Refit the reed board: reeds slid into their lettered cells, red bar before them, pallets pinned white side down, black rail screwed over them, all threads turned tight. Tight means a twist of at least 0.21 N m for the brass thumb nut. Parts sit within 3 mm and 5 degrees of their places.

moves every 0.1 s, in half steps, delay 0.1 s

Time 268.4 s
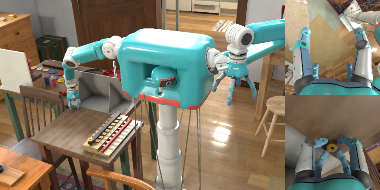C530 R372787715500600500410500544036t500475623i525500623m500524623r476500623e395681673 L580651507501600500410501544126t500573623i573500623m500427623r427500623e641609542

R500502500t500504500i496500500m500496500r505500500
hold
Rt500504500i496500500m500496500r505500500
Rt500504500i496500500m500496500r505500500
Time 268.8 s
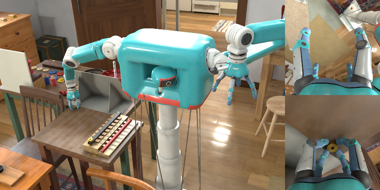C530 R372787715500600500410500544029t500479623i521500623m500521623r480500623e395681673 L580651507501600500410501544126t500573623i573500623m500427623r427500623e641609542

Rt500504500i496500500m500496500r505500500
Rt500504500i501500500m500495500r500500499
Rt500502499i496500498m500495498r505500497
Rt500506497i489500495m500489495r512500494
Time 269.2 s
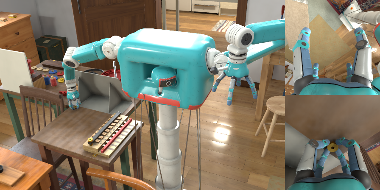C530 R372787715500600500410500544024t500481623i520500623m500519624r482500623e395681673 L580651507501600500410501544126t500573623i573500623m500427623r427500623e641609542

Rt500510494i483500492m500484491r517500491
hold
Rt500510495r516500493
Rr515500493
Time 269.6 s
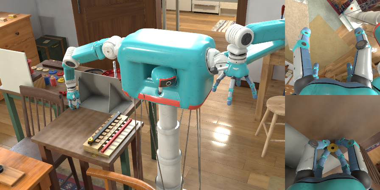C530 R372787715500600500410500544021t500482622i518500622m500517622r484500622e395681673 L580651507501600500410501544126t500573623i573500623m500427623r427500623e641609542

Rm500486493
hold
R499498502
R502478501
R508456496
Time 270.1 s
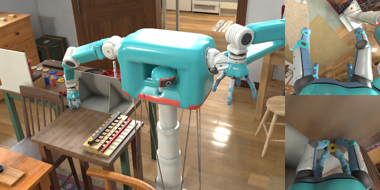C530 R372787715500600500410500544021t500482622i518500622m500517622r484500622e395680673 L580651507501600500410501544126t500573623i573500623m500427623r427500623e641609542

R527438484
R551430469
R578442453498500499500
R599464444
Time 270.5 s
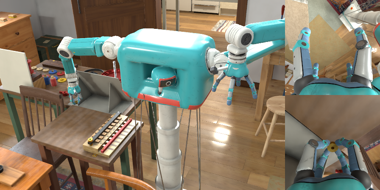C530 R378774712499600501410499544021t500482622i518500622m500517622r484500622e390662673 L580651507501600500410501544126t500573623i573500623m500427623r427500623e641609542

R608482441
R609492439e502466501
R609494437e496482492
R607494438e498496495
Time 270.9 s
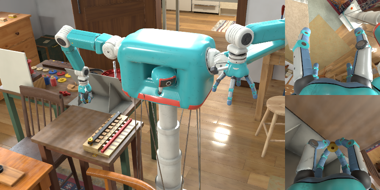C530 R400768699500600500410500544021t500482622i518500622m500517622r484500622e391650674 L580651507501600500410501544126t500573623i573500623m500427623r427500623e641609542

R606496440e500508500
R608496441e499524497
R606494440
R604496441
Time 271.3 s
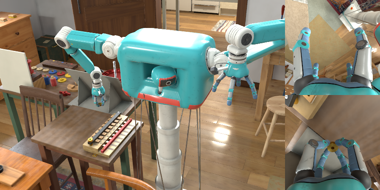C530 R423767686500600500410500544021t500482622i518500622m500517622r484500622e390652673 L580651507501600500410501544126t500573623i573500623m500427623r427500623e642608542

R596500445
R587502452
R563508465
R540512476
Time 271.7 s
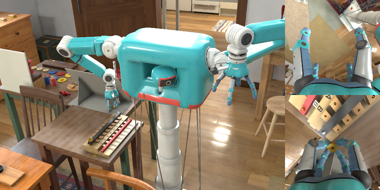C530 R445766674500600500410500544021t500482622i518500622m500517622r484500622e391666672 L580651507501600500410501544126t500573623i573500623m500427623r427500623e642608542

R519510490
hold
R500502500
R500502500
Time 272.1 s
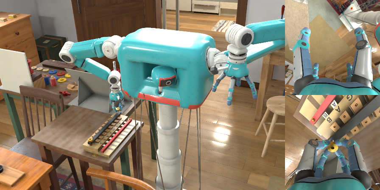C530 R450767671500600500410500544021t500482622i518500622m500517622r484500622e392672672 L580651507501600500410501544126t500573623i573500623m500427623r427500623e642608542

hold
R501506498
R503510497502500501500i485499492r514499493
R501512496
R500510500
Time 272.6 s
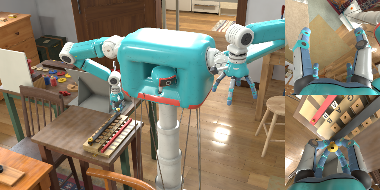C530 R451769671500600500410500544021t500482622i518500622m500517622r483500622e392674672 L580651507501600500410501544126t500573623i573500623m500427623r427500623e642608542

R500510500i485499493m501485492r515499493
R500510500i485499493m501485492r515499493
Ri485499493m501485492r515499493
Ri485499493m501485492r515499493
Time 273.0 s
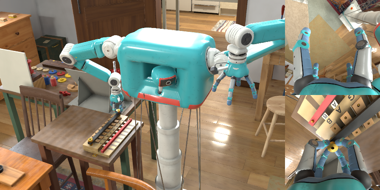C530 R450770671500600500410499544021t500482622i518500622m500517622r483500623e393675672 L580651507501600500410501544126t500573623i573500623m500427623r427500623e642608542

Ri485499493m501485492r515499493
Ri485499493m501485492r515499493
R500502500500504500500i485499493m501485492r515499493
R500502500500522500500i485499493m501485492r515499493
R501502498500546500500i485499493m501485492r515499493
R501502498500578500500i485499493m501485492r515499493
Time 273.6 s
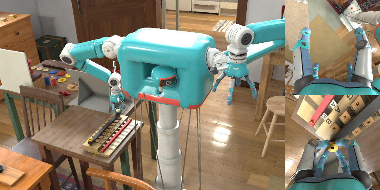C530 R450770671500600500412499547021t500482622i518500622m500517622r483500623e393675672 L580651507501600500410501544126t500573623i573500623m500427623r427500623e642608542

R501502498500602500500i485499493m501485492r515499493e508486520
R501502498500614500500i485499493m501485492r515498493
R501502498500616500500i485499493m501485492r515498493
R501502498500616500500i485498493m501485492r515498493
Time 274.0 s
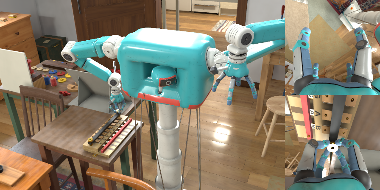C530 R450770671500600500465500594021t500483622i518500622m500517622r483500623e395673676 L580651507501600500410501544126t500573623i573500623m500427623r427500623e642608542

R501502498500616500500i485498493m501485492r515498493
R499502497500616500500i485498493m501485492r514498493
R499502497500614500500i485498492m501485492r514498493
R499502497502616501500i485498492m501485492r514498493e509488516
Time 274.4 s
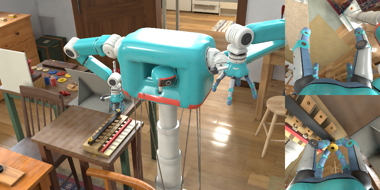C530 R450770670501600500550500587021t500483622i518500622m500517622r484500623e398670682 L580651507501600500410501544126t500573623i573500623m500427623r427500623e642608542

R499502497502618501500i485498492m501485492r514498493
R499502497500616500500i485498493m501485492r514498493
R498502499500608500500i485498493m501485492r514498494
R498502499500568500500i485498493m501485492r514498494
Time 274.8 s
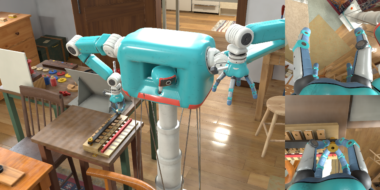C530 R450770670500600500596500529021t500483622i518500622m500517622r484500623e401668687 L580651507501600500410501544126t500573623i573500623m500427623r427500623e642608542

Ri485498492m501485492r514498493
R499502497500504500500i485498493m501485492r514498493
Ri485498493m501485492r514498493
Rt500507497i488499495m501488494r511499495
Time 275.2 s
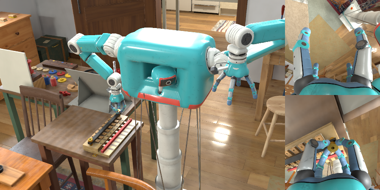C530 R450770670500600499599500488021t500483622i518500622m500517622r484500623e402667689 L580651507501600500410501544126t500573623i573500623m500427623r427500623e642608542

R500502500500496500500t500502499i496500499m500496499r504500499
R500502500500492500500t500499500i501500500m500501500r499500500
R500502500500482500500t500498500i502500500m500502500r498500500
R499502502500466500500t500497500i503500500m500503500r497500500
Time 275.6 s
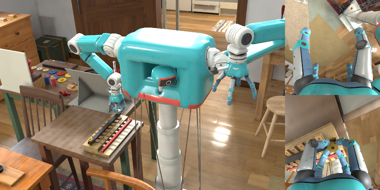C530 R450770670500600499600500490023t500482622i519500623m500518623r483500623e402667689 L580651507501600500410501544126t500573623i573500623m500427623r427500623e642608542

R499502502500434500500t500496500i504500500m500504500r496500500
R499500502500402500500t500497500i503500500r496500500
R500500500500388500500t500498500m500504500r495500500
R500502500500384500500t500498500i501500500r496500500e482506474
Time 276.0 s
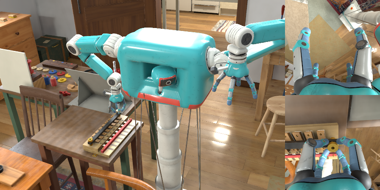C530 R450770670500600499593500537031t500478622i523500623m500522623r479500623e400668686 L580651507501600500410501544126t500573623i573500623m500427623r427500623e642608542

R500504500500384500500i501500500
R499502502500384500500i501500500r498500500
R502502501500386500500t500499500m500501500
R500502500498386499500e484506473
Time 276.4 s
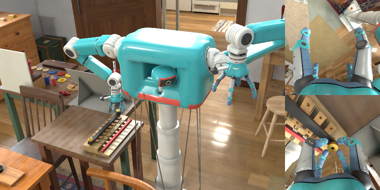C530 R450770671500600500532500595035t500476622i524500623m500524623r476500623e397670681 L580651507501600500410501544126t500573623i573500623m500427623r427500623e642608542

R500502500498386499500t500499501
R500504500500384500500
R500504500500386500500
R500502500500386500500
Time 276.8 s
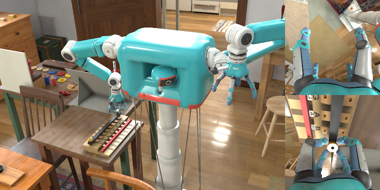C530 R450770670500600500449500586037t500475623i525500623m500525623r475500623e394673675 L580651507501600500410501544126t500573623i573500623m500427623r427500623e642608542

R500502500500386500500e486512467
R500502500500384500500
R498502499500384500500
R500502500500386500500e491508478
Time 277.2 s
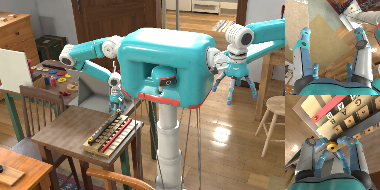C530 R450770670500600500404500528037t500475623i525500623m500525623r475500623e392676669 L580651507501600500410501544126t500573623i573500623m500427623r427500623e642608542

R500502500500386500500e497502490
R500502500500386500500e498498495
R499502502500386500500e499498497
R500504500500386500500e501496504
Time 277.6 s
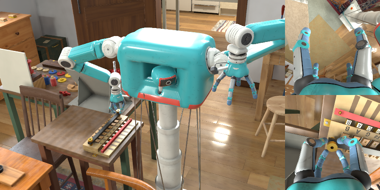C530 R450770670499600500423499436037t500475623i525500623m500525623r475500623e391678665 L580651507501600500410501544126t500573623i573500623m500427623r427500623e642608542

R500502500500386500500e500492506
R502502501500384500500e500492506
R500502500498382499500e500496500
R500502500498386499500e497496497
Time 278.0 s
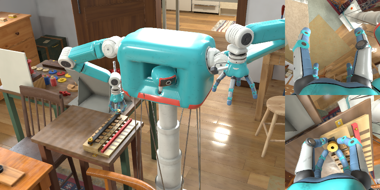C530 R450770670499600500487499401037t500475623i525500623m500525623r475500623e391678666 L580651507501600500410501544126t500573623i573500623m500427623r427500623e642608542

R500502500500386500500e496494499
R500502500500384500500
R500504500500384500500
R500504500500394500500
